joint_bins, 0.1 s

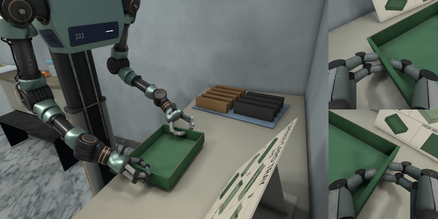R joints -19 1 89 68 -28 -6, 463 -142 49, 77 43 -46, 58 -77 25, 13, tips 0 -18 130, 12 17 131, -12 7 130. L joints -26 -5 94 64 -17 -3, 435 148 50, 85 -26 -46, -41 -88 -25, 13, tips 0 19 130, 12 -16 131, -12 -7 130. Torso joints 875. Base. Camera 876 -508 547, -59 68 -43, 78 62 -9

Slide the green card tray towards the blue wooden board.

128 127 129 126 128 129 0 128 128 128 128 128 128 128 128 128 128 129 128 131 128 127 0 128 128 128 128 128 128 128 128 128 128 127 134 128
